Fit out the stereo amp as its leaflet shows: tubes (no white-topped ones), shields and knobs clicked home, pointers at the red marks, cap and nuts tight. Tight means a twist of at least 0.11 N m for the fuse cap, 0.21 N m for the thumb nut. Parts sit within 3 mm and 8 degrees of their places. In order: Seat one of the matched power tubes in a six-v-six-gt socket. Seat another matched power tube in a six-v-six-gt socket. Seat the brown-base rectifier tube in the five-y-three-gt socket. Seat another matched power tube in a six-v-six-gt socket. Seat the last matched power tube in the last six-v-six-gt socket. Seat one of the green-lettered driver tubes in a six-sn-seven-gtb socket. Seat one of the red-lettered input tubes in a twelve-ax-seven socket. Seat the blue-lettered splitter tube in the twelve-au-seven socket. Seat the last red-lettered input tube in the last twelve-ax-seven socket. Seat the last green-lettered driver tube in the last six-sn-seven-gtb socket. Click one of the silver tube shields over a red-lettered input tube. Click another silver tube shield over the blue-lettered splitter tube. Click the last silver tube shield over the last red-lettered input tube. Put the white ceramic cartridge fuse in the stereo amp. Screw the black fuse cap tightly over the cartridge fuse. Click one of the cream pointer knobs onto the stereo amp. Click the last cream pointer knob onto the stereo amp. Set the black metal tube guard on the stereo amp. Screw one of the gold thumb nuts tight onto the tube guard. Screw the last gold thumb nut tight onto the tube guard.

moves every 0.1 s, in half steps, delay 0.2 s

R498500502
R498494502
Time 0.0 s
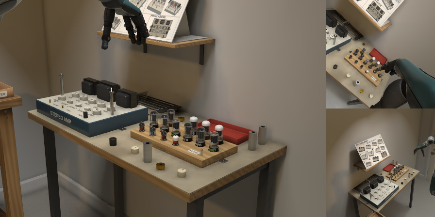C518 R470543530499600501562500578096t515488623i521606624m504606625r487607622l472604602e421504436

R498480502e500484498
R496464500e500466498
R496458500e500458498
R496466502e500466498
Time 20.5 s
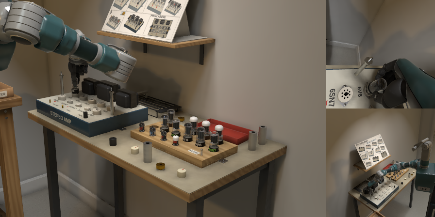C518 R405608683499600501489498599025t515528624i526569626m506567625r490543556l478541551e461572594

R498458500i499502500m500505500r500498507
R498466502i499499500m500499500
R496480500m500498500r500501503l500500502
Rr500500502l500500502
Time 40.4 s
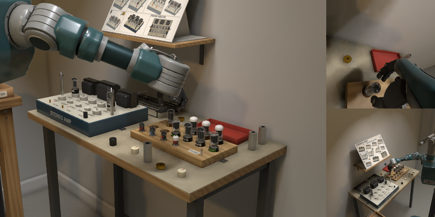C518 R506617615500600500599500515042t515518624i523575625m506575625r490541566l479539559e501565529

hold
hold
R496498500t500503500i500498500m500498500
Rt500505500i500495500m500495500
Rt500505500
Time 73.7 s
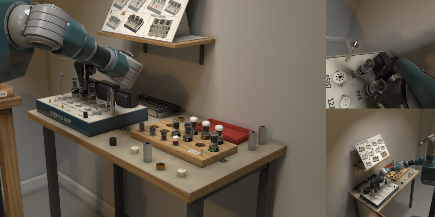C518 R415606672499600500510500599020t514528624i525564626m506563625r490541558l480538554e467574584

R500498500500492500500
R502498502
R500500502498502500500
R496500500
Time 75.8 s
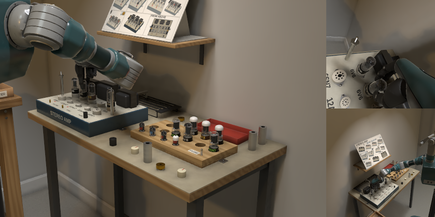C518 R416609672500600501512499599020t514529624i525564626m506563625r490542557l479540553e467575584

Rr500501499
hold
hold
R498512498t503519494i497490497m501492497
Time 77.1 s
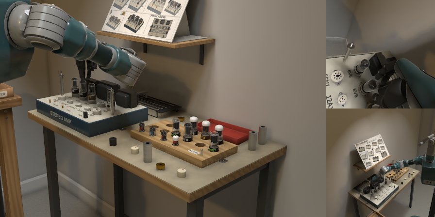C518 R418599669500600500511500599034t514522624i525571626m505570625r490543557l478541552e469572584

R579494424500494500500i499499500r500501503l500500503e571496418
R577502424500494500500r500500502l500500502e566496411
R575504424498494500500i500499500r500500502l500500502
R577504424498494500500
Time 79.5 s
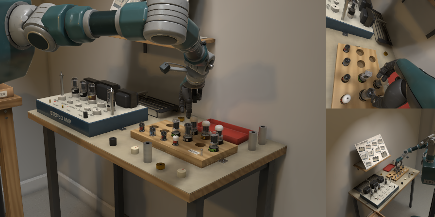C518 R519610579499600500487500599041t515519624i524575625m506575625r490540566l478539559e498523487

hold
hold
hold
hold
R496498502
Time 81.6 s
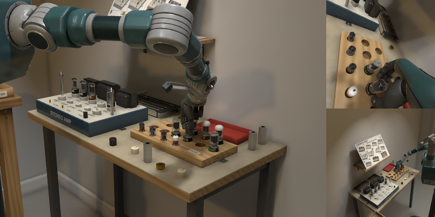C518 R519623578500600500486500599041t515519624i524575625m506575625r490540566l478539559e500529490

R496498500t500504500i500495500m500496500
Rt500504500i500495500m500496500
Rt500504500i500495500m500496500
Rt500504500i500495500m500496500
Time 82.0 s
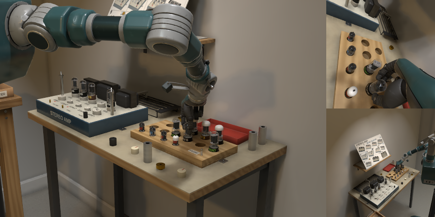C518 R519623579500600500486500599030t515525624i524569625m506570625r490540566l478539559e500530491

Rt500499500i499500500m500496500
Rt500499500i500501500m500496501
Rt500503499i500498499m500501500
Rt501516496i499492498m500497498r500500499l500500499
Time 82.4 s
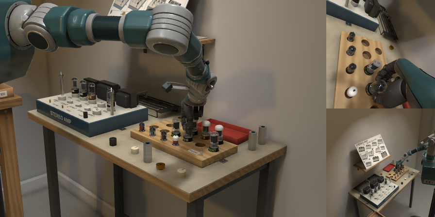C518 R519623578500600500486500599026t515525625i524566626m506565625r490540566l478539559e500529490

Rt502524493i498488497m500492496r500500497l501500497
Rt503523493i498488497m500490496
Ri498487496m499489496r500500497l501501497
Rt503522493r500500497
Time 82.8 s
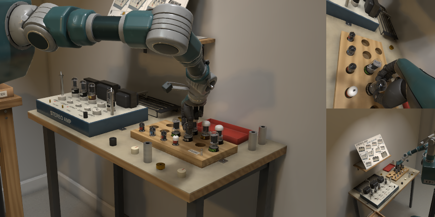C518 R519623578500600500486500599022t514529624i524565625m506565625r490540564l479539557e500529490

Rr500500497l500500498
Rt503523492m500490496r500500497l500500498
Rl502497501
Rl502498501
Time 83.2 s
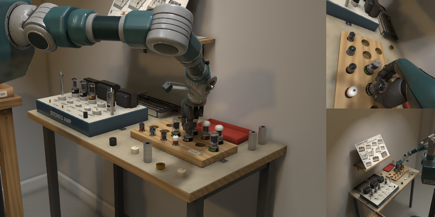C518 R519623578500600500486500599021t514529624i523565625m505564625r490540560l479540554e500529490

Rl502498502
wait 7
R498472500
R494444499
R482420502
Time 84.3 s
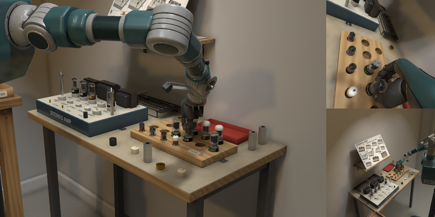C518 R519623578500600500486500599021t514529624i523565625m506564625r490540559l480537556e500529490

R467408505e482466472
R451406512e482464476
R438414519e485468485
R427428532e493482493
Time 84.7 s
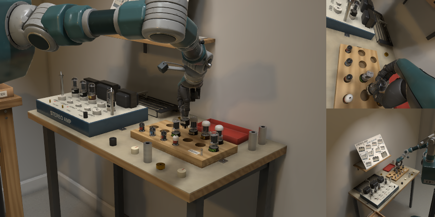C518 R515605579500600500486500599021t514529624i523565625m506564625r490540559l480537556e498522486

R424436544500502500500
R423448554
R423458562500502502500
R422466568
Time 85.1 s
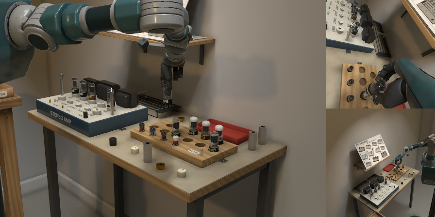C518 R500590586501600500487500599021t514529624i523565625m506564625r490540559l480537556e496518484

R422470572500502504500
R423474574
R423478574e524602596
R423482576502502502500e515586606
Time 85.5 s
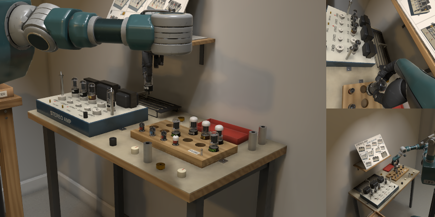C518 R484583601499600500488500599021t514529624i523565625m506564625r490540559l480537556e502532494

R423484576
R423490576
R423496576500502500500
R423504576
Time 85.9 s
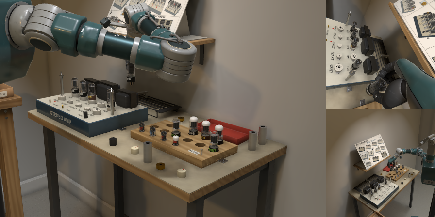C518 R468579617498600500488500599021t514529624i523565625m506564625r490540559l480537556e505552517

R425512576
R427524574
R430536570500502500500
R436550563500502498500
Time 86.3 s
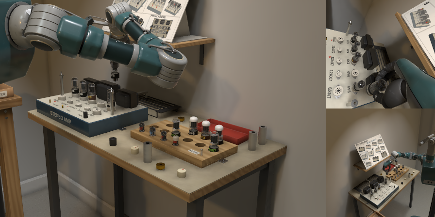C518 R452580634498600500489500599021t514529624i523565625m506564625r490540559l480537556e500562543

R445558556
R461558537
R478550518502500498500
R492528505
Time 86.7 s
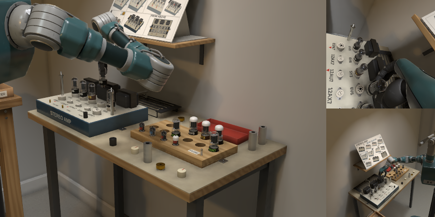C518 R439591647499600499490501599021t514529624i523565625m506564625r490540559l480537556e491570559

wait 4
R498500498
hold
hold
hold
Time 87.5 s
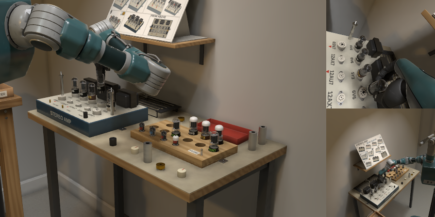C518 R437596649500600500490500599021t514529624i523565625m506564625r490540559l480537556e489573560

R498512498500506502500
R498524498502510504500
R496530498502510502500
R496530498502508500500
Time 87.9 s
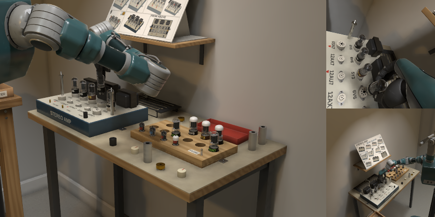C518 R438598648499600500493500600021t514529624i523565625m506564625r490540559l480537556e488574560

R496526498
R496520498
R498510500500500500500
R498506500
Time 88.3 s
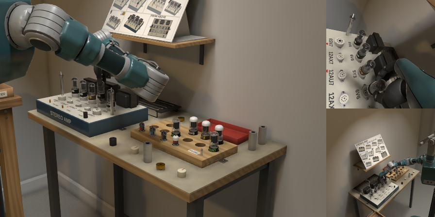C518 R437604648498600501497499600021t514529624i523565625m506564625r490540559l480537556e487577558

R498504500
hold
R496502498
hold
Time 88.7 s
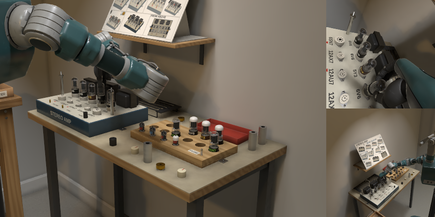C518 R437606648498600501497499600021t514529624i523565625m506564625r490540559l480537556e487578557

R496502498
R498504500
hold
hold
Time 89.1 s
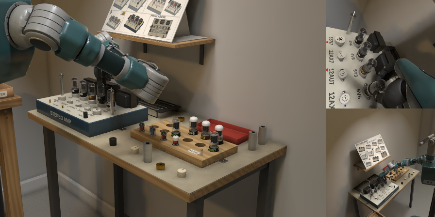C518 R437606648498600501497499600021t514529624i523565625m506564625r490540559l480537556e487578557

hold
R498500498t501510498i500495499m500496499r500501506l499502503
R498504498t502520494i499490497m500492497r500501503l499502501
R498508498t504529489i498486495m500487494r499502499l500501499
R496510498r499500497
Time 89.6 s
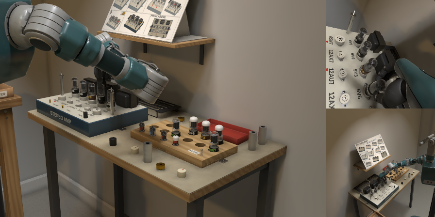C518 R437607648497600501497499600022t514529624i524565625m506565625r491540561l480538557e487579557

R496508500r500500497l501500497
R498508500r500501497
R498510498r500501497l500500498
R498514498t504532487i498484495m499485494l500501498
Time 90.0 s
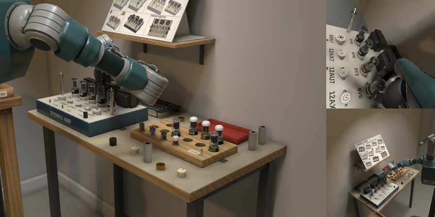C518 R437609648497600501497499600021t514529624i524565625m506564625r490541560l479539555e487579556

R498518498t505535485i497482494m499483493r500501498
R498520498t505536484
R498522498i497481493l500501499
R498522498r499501499
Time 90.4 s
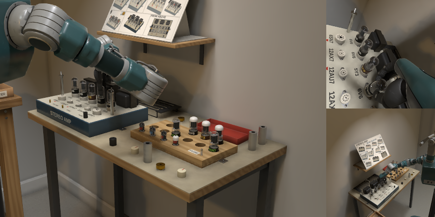C518 R437609648497600502497498600020t514530624i524565625m505564625r490542557l479540552e487580556

hold
hold
R498510498t502519494i498491498m500491497
R498502498t501500500i499500500m500499500r501500500
R498502498t500499500i500501500m500501500
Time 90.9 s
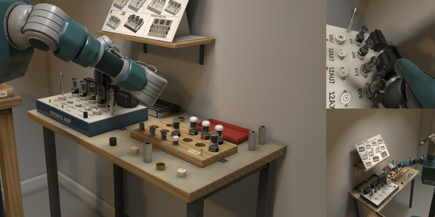C518 R437609648497600502497498600020t514530624i525565625m505564625r490543556l478541552e486580556

R498498498t500499500i500501500m500501500
R498478496t500499500i500502500m500502500e508484503
R500454496t500498500i500502500m500503500
R509434489t500492500i500508500m500509500r500498503l500499503
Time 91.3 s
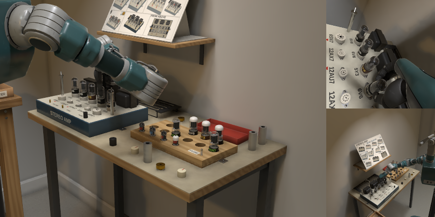C518 R437609649497600501497499600025t514527624i524567625m505566625r491543556l479541551e486580556

R524432476i500509500m501507500r500497504
R548450458i500505500r499498506
R567474443500498500500t501498500l500499505
R576492434i499499500r500499503
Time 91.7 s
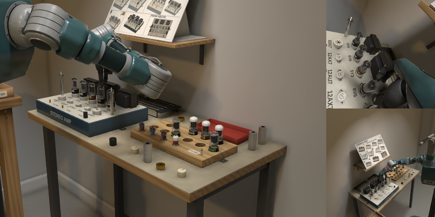C518 R440598646498600501497499600038t514521624i524574626m505574625r491541559l478540554e490574556

R576502434498498498500r500500502
R574506434r500500502l501500502
R574508434
R576510434r500500502
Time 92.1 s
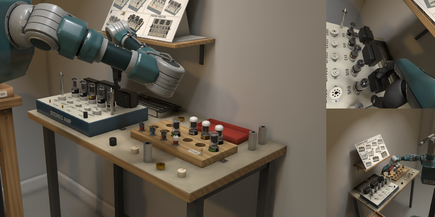C518 R457595633498600501496499600041t515519624i524575626m506574625r490539564l478539558e499568538

R576510434500498498500
R574512434
R574512434
R574514434498500498500
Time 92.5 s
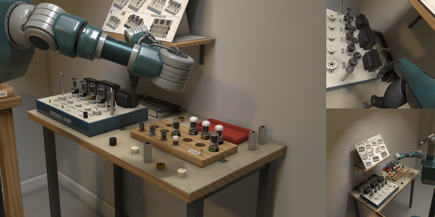C518 R471597621498600501496499600041t515519624i523575626m506574625r490540566l479539560e504558517

R574516434
R574518434
R574518434500498500500
R570522436
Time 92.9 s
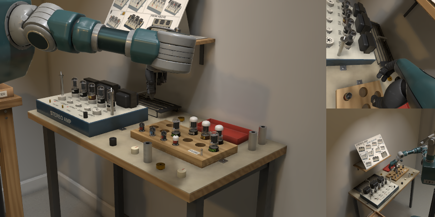C518 R490601605499600500495500600041t515519624i523575626m506574625r490540566l479539560e503542500

R563530441500500498500
R546536458498500498500
R526536476
R509522491
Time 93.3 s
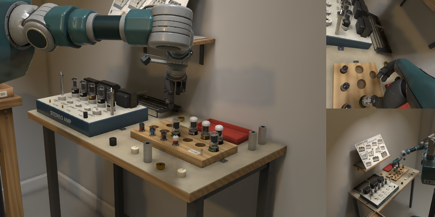C518 R506606592499600501495499600041t515519624i523575626m506574625r490540566l479539560e501528491

R498506498
hold
hold
hold
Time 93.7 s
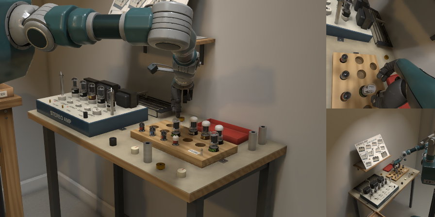C518 R510611589500600500495500600041t515519624i523575626m506574625r490540566l479539560e501528491

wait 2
R496500502
hold
R496498500
hold
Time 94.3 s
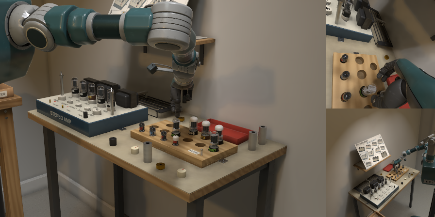C518 R510611589500600500495500600041t515519624i523575626m506574625r490540566l479539560e501528491

hold
R496524500
R496546500
R496554498
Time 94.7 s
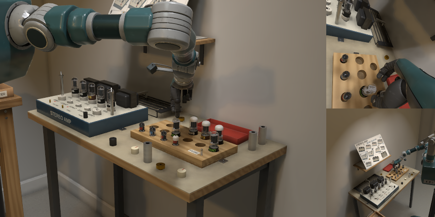C518 R510612589500600500495500600041t515519624i523575626m506574625r490540566l479539560e501528491

R498544500502500498500
R498526500
hold
hold
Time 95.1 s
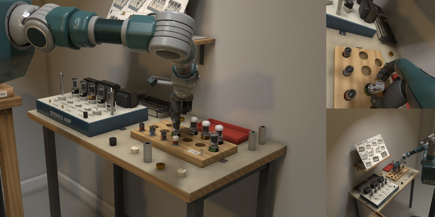C518 R510622589500600500495500600041t515519624i523575626m506574625r490540566l479539560e502533493

hold
R496498500
Rt500503500i500497500m500498500
Rt500505500i500495500m500495500
Ri500494500
Rt500504500i500494500m500495500
Rt500504500i500494500m500495500
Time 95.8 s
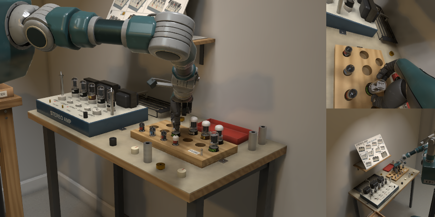C518 R510623589500600501495499600038t515521624i523573626m506573625r490540566l479539560e502534494

Rt500504500i500494500m500495500
Rt500504500i500494500m500495500
Rt500499500i500499500m500495500
Rm500495500
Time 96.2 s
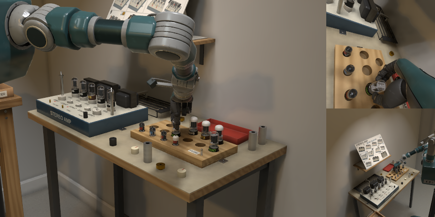C518 R510623589500600501495499600025t515526624i524566626m506566625r490540566l479539560e502534494

Rt501509498i500494498m500498499
Rt502522494i499489497m500495497r500501498l500500498
Rt502526492i498487496m500492496r500500497l501500497
Rt502523493r500500497
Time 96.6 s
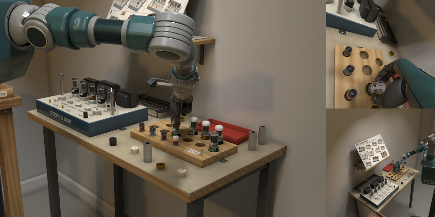C518 R510623589500600501495499600023t515525625i524564626m506562626r490540566l479539560e502534494

Ri498486496m499490496r500500497l501501497
Rt503523493r500500497
Rt503524492m499490495r500500497l500500498
Ri497486495m500490495r500500497l500500498
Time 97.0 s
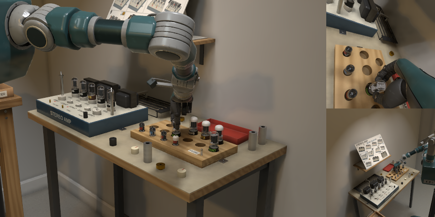C518 R510623589500600501495499600021t514528624i524563626m506563625r490540562l479539556e502534494

Rt504525492l501498501
hold
hold
hold
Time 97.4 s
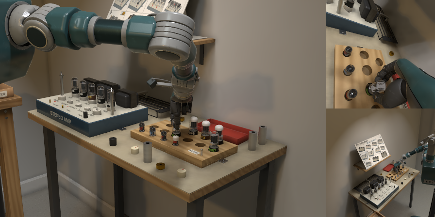C518 R510623589500600501495499600020t514528624i525563626m506562625r490540559l479539554e502534494

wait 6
R496474500
R492446503
R474426518500502500500
R455422532500504500500
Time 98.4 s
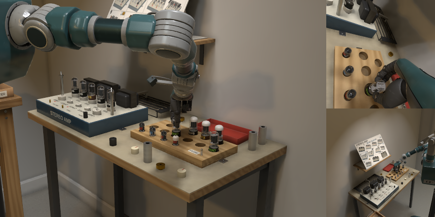C518 R510619589500600501495499600020t514528624i524563626m506562625r490540559l480538555e502533493

R440430547500506500500
R429442556500506500500
R423450562500506500500
R423452562500506500500
